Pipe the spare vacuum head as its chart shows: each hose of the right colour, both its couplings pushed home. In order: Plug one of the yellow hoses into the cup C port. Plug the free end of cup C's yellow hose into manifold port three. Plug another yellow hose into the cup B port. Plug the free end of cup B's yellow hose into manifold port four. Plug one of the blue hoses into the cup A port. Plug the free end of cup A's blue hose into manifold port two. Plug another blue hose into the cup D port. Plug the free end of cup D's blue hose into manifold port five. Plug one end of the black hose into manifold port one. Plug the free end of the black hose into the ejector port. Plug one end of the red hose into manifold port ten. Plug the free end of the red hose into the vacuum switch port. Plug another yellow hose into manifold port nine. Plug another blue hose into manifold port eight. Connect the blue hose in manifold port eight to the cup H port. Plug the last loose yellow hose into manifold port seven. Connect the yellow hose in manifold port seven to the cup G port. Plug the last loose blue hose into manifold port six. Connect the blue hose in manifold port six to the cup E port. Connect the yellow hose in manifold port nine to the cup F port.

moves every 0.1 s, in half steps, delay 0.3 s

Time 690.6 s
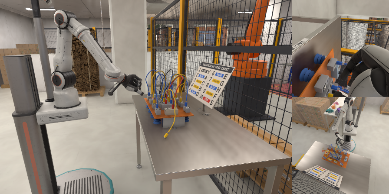C516 R497578539580558517480500598017t524540655i524594656m509562605r486557594l469556585e389461518

B500428500
B501430500
B501430500
B501431500
B501433500
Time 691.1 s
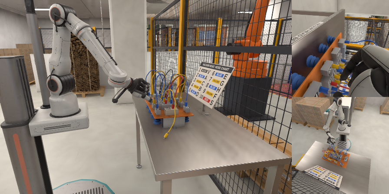C516 R510578502580557517479500598017t524540655i524594656m509562605r486557594l469556585e402461482

B501437500
B500441500
B500445500
B500449500
B501456499
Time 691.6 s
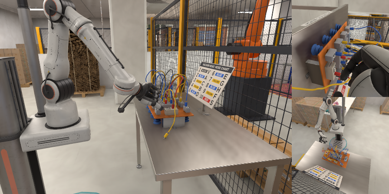C516 R521578472580558517479500598017t524540655i524594656m509562605r486557594l469556585e412461454

B501462499
B500469500
B500475501
R498498501500500500500 B500483500
B500491500
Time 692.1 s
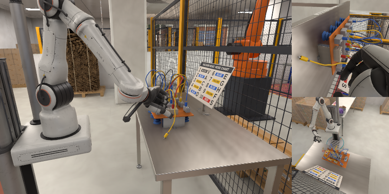C516 R530578447580558517479500598017t524540655i524594656m509562605r486557594l469556585e422461426

hold
hold
hold
hold
hold
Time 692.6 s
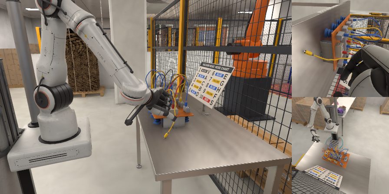C516 R532578443580558517479499598017t524540655i524594656m509562605r486557594l469556585e424461422

R503498503499490504500
R508498509496478507500
R514496515493464510500
R519496520490452514500
R523494521487446517500
R524496524484444518500
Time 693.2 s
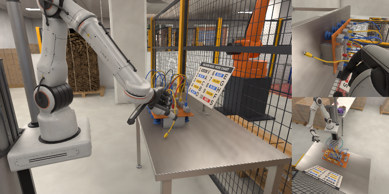C516 R533578445576561525469501595017t524540655i524594656m509562605r486557594l469556585e429463420

R526494526482442520500
R523494528482442520500
R523494528480442517500
R523496529477444516500
R520496531477448514500
